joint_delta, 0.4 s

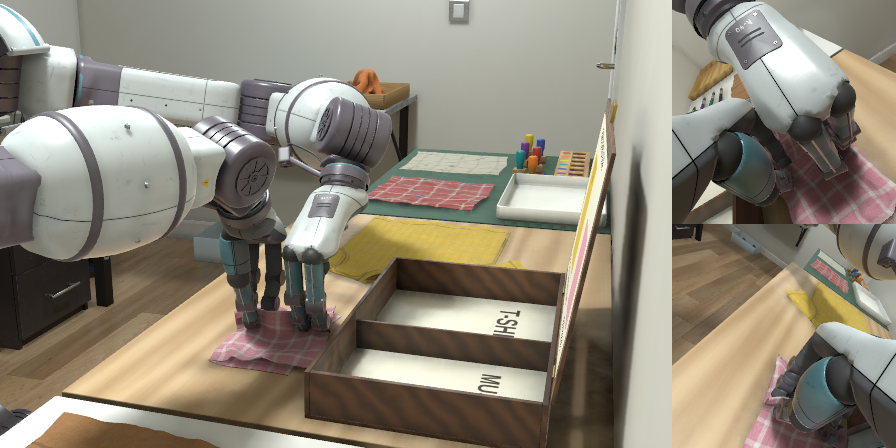R joints 122 43 -90 110 103 -55 -29, 653 -3 36, -1 0 -100, 0 100 0, 0, tips 19 45 154, 30 63 155, 6 65 154. L joints 113 38 -79 97 101 -63 -36, 734 4 33, 0 0 -100, -1 100 0, 0, tips 23 -53 152, 29 -71 153, 5 -62 154. Torso joints 281. Base. Camera 1055 -945 438, -28 92 -27, 96 29 0

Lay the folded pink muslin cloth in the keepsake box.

R520501515504517480510500t507541480i498475487m501488494 L518499515503511478512500t503469484i500521491m502511494 B500500500
